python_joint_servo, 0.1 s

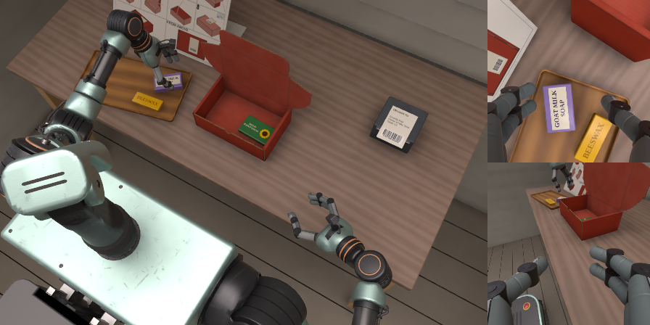R joints -24 37 115 99 -56 11, 376 -163 921, 32 87 -38, 94 -35 0, 49, tips 0 -34 145, 12 33 147, -12 33 147. L joints 24 30 77 44 -93 26, 567 388 878, 19 -26 -95, -86 -51 -4, 78, tips 0 48 146, 12 -47 147, -12 -47 147. Torso joints 751. Base. Camera 15 -281 2030, 32 26 -91, 52 -85 -6
right.servo_j([-0.425, 0.646, 2.009, 1.731, -0.977, 0.186])
right.gripper.move(0.049)
right.move_thumb(0.000, -0.034, 0.145)
right.move_index(0.012, 0.033, 0.147)
right.move_middle(-0.012, 0.033, 0.147)
left.servo_j([0.417, 0.524, 1.346, 0.768, -1.618, 0.451])
left.gripper.move(0.078)
left.move_thumb(0.000, 0.048, 0.146)
left.move_index(0.012, -0.047, 0.147)
left.move_middle(-0.012, -0.047, 0.147)
torso.move(0.751)
base.move(0.000, 0.000, 0.000)

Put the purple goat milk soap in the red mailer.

right.servo_j([-0.425, 0.647, 2.009, 1.732, -0.977, 0.185])
left.servo_j([0.424, 0.550, 1.303, 0.772, -1.586, 0.457])
left.gripper.move(0.079)
left.move_index(0.012, -0.048, 0.147)
left.move_middle(-0.012, -0.048, 0.147)
base.move(0.000, 0.000, 0.001)
